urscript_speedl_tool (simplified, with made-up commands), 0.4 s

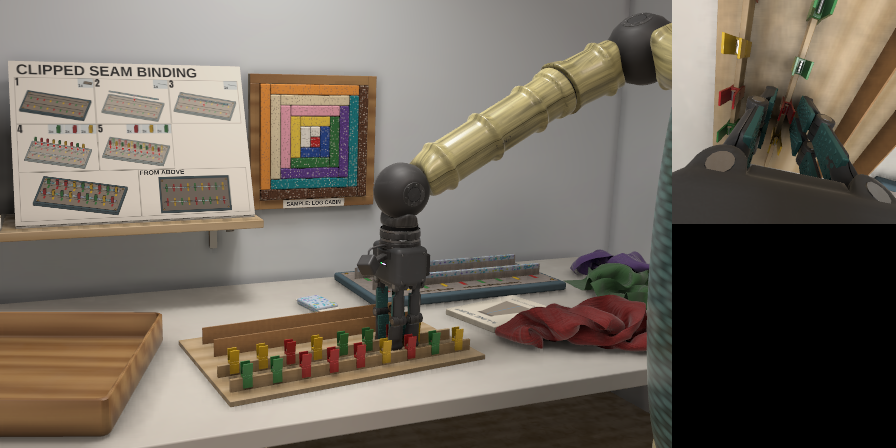R 104 389 1118, 0 100 0, -45 0 89, 28. Base. Camera 1200, 0 19 98, 100 -2 0

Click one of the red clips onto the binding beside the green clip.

speedl(in_tool([0.000, -0.002, 0.002, 0.00, 0.00, 0.00]), a=5)
rq_move(255)
set_base([0.000, 0.000, 0.000])
